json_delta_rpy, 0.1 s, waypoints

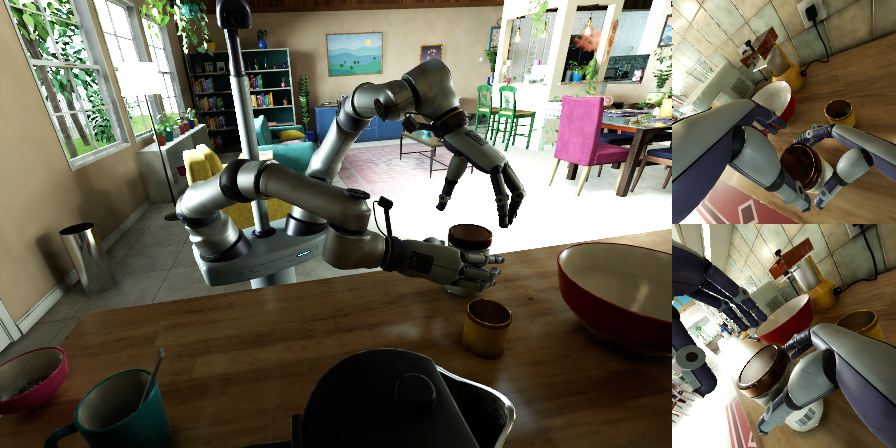R 698 180 85, -13 94 -32, 99 14 -1, 103, tips 16 -8 137, 28 111 138, 6 112 138, -17 111 134. L 696 185 175, -1 -1 -100, -96 -28 1, 105, tips 16 9 137, 28 -111 138, 6 -113 138, -17 -113 134. Camera 1046 -317 415, -79 46 -41, 52 85 -5

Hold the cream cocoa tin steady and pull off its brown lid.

{"right": {"position": {"x": -1.5, "y": 4.8, "z": -8.1}, "thumb": {"thumb_x": -0.2, "thumb_y": -0.2, "thumb_z": 0.9}, "index": {"index_x": 0.5, "index_y": 1.0, "index_z": 0.2}, "middle": {"middle_x": 0.0, "middle_y": -0.2, "middle_z": 0.0}, "ring": {"ring_x": -0.1, "ring_y": -0.1, "ring_z": 0.0}}, "left": {"position": {"x": -0.1, "y": 0.4, "z": 0.0}, "grip": 1.00, "thumb": {"thumb_x": 0.2, "thumb_y": 0.2, "thumb_z": 0.0}, "index": {"index_x": 0.1, "index_y": 0.0, "index_z": 0.0}, "middle": {"middle_x": 0.0, "middle_y": -0.8, "middle_z": 0.0}, "ring": {"ring_x": -0.3, "ring_y": -0.3, "ring_z": -0.1}}}
